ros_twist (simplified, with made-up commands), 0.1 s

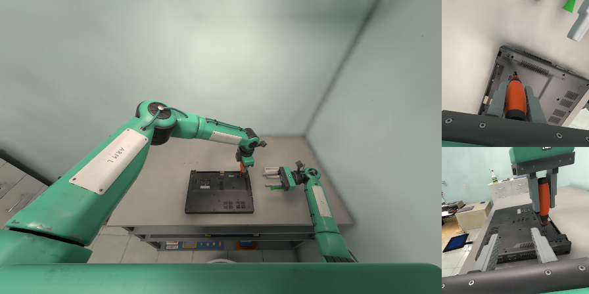R 525 -229 119, 0 99 -12, 100 1 0, 50. L 595 -120 125, 0 0 -100, -98 -21 0, 26. Base. Head 0 46. Camera 135 -2 759, 69 0 -72, 0 -100 0

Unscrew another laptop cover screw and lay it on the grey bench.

right_twist: {linear: {x: 0.000, y: 0.000, z: 0.000}, angular: {x: 0.00, y: 0.00, z: 0.00}}
right_gripper: {position: 0.050}
left_twist: {linear: {x: 0.002, y: -0.001, z: 0.030}, angular: {x: 0.00, y: 0.01, z: -0.35}}
left_gripper: {position: 0.000}
cmd_vel: {linear: {x: 0.000, y: 0.000}, angular: {z: 0.00}}
head: {pan: 0.00, tilt: 0.00}
